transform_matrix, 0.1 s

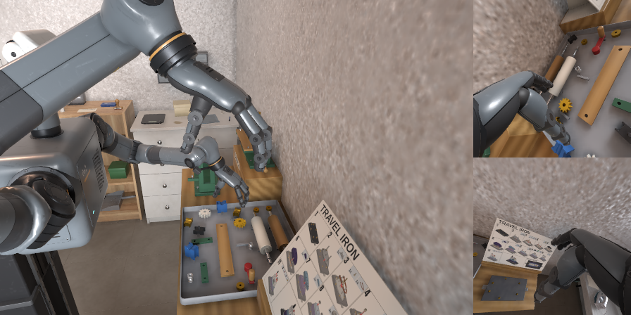R 412 -331 589, 0 0 -100, 91 -42 0, 96, tips 17 -13 122, 29 106 123, 6 107 125, -18 107 121. L 528 196 136, -2 13 -99, -85 52 8, 96, tips 17 13 122, 29 -106 123, 6 -107 125, -18 -107 121. Base. Camera 340 -730 775, 20 88 -44, 97 -22 1
right matrix: 0.423 0.906 -0.002 0.412 0.906 -0.423 0.003 -0.331 0.002 -0.004 -1.000 0.589; gripper: 0.096; thumb: 0.017 -0.013 0.122; index: 0.029 0.106 0.123; middle: 0.006 0.107 0.125; ring: -0.018 0.107 0.121
left matrix: -0.525 -0.851 -0.016 0.528 -0.845 0.519 0.127 0.196 -0.100 0.080 -0.992 0.136; gripper: 0.096; thumb: 0.017 0.013 0.122; index: 0.029 -0.106 0.123; middle: 0.006 -0.107 0.125; ring: -0.018 -0.107 0.121
base: 0.000 0.000 0.000

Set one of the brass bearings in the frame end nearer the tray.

right matrix: 0.423 0.906 -0.003 0.412 0.906 -0.423 0.004 -0.331 0.002 -0.004 -1.000 0.589
left matrix: -0.470 -0.875 -0.119 0.511 -0.883 0.463 0.078 0.199 -0.013 0.142 -0.990 0.125
